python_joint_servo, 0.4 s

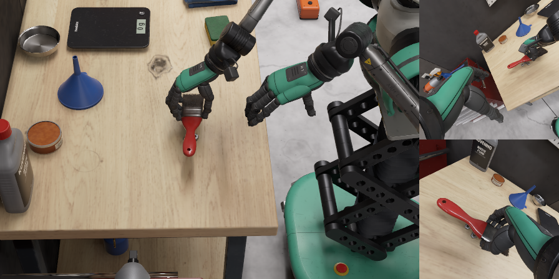R joints 150 -18 -146 86 -56 26 -96, 553 120 61, -2 18 -98, 100 -1 -2, 45, tips 15 17 124, 21 77 125, 4 77 125, -12 76 121, -28 73 109. L joints 29 101 23 123 102 -90 36, 384 321 283, 0 0 -100, -100 0 0, 96, tips 15 12 123, 21 -106 124, 4 -106 125, -13 -107 122, -28 -104 102. Torso joints 219. Camera 582 1242 1271, -4 -65 -76, -100 4 3
right.servo_j([2.610, -0.315, -2.555, 1.506, -0.969, 0.455, -1.678])
right.gripper.move(0.045)
right.move_thumb(0.015, 0.017, 0.124)
right.move_index(0.021, 0.077, 0.125)
right.move_middle(0.004, 0.077, 0.125)
right.move_ring(-0.012, 0.076, 0.121)
right.move_little(-0.028, 0.073, 0.109)
left.servo_j([0.515, 1.755, 0.400, 2.141, 1.778, -1.567, 0.633])
left.gripper.move(0.096)
left.move_thumb(0.015, 0.012, 0.123)
left.move_index(0.021, -0.106, 0.124)
left.move_middle(0.004, -0.106, 0.125)
left.move_ring(-0.013, -0.107, 0.122)
left.move_little(-0.028, -0.104, 0.102)
torso.move(0.219)

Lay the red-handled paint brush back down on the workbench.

right.servo_j([2.483, -0.326, -2.514, 1.336, -1.079, 0.807, -1.475])
right.gripper.move(0.030)
right.move_thumb(0.016, 0.049, 0.115)
right.move_index(0.020, 0.059, 0.122)
right.move_middle(0.004, 0.066, 0.121)
right.move_ring(-0.012, 0.072, 0.121)
